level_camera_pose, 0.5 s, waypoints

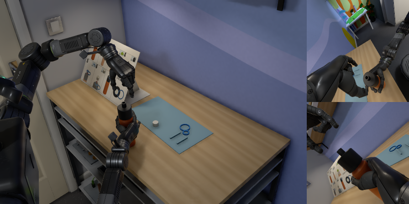R -185 785 1025, -46 -2 89, 88 -12 46, 25, tips 25 39 122, 20 100 125, 3 59 122, -15 65 123, -31 111 98. L -158 631 998, 0 100 -1, -78 0 63, 54, tips 15 1 124, 15 -93 125, 6 -43 74, -10 -40 66, -21 -39 59. Base. Camera 900, -4 57 82, 100 6 0
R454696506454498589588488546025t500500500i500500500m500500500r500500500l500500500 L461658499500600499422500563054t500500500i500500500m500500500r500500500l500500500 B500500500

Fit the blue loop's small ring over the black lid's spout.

R454696506454498589588488546010t498530487i501496501m501492497r501492498 L482671504499600500409499542035t499486487i500513486l501500500
